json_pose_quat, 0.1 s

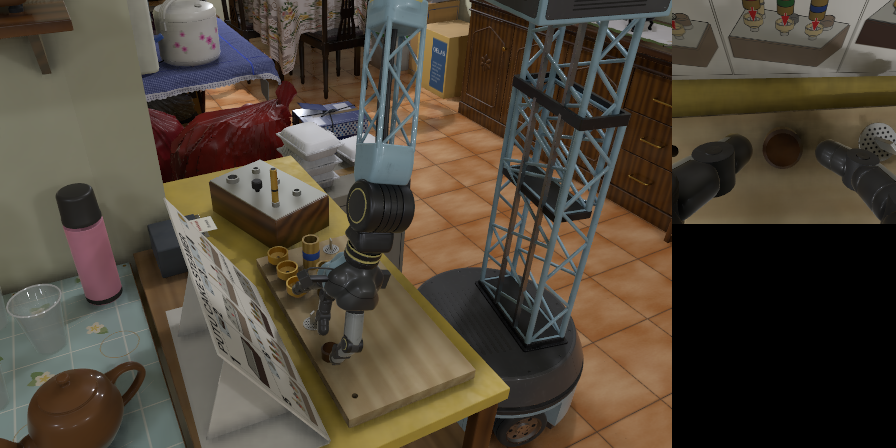R 663 523 866, 29 -1 -96, 9 -100 4, 48, tips 0 -36 176, 30 125 157, 0 35 178, -30 122 159. Camera 828 1239 1595, -20 -81 -55, -97 24 -1
{"arm": {"position": [0.663, 0.523, 0.866], "rotation": [0.011, 0.988, 0.047, 0.146], "gripper": 0.048, "thumb": [0.000, -0.036, 0.176], "index": [0.030, 0.125, 0.157], "middle": [0.000, 0.035, 0.178], "ring": [-0.030, 0.122, 0.159]}}

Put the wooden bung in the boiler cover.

{"arm": {"position": [0.662, 0.523, 0.854], "rotation": [0.011, 0.988, 0.047, 0.147], "ring": [-0.030, 0.126, 0.156]}}
